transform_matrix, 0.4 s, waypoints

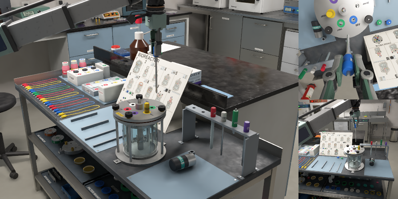R 739 -378 1184, 0 0 -100, 22 97 0, 17. Base. Camera -18 -1361 1501, 55 75 -38, 80 -60 -2
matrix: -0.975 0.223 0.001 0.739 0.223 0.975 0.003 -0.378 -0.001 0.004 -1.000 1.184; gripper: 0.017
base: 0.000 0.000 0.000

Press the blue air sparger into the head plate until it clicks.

matrix: -0.975 0.222 0.004 0.705 0.222 0.975 0.000 -0.350 -0.004 0.001 -1.000 1.154; gripper: 0.001
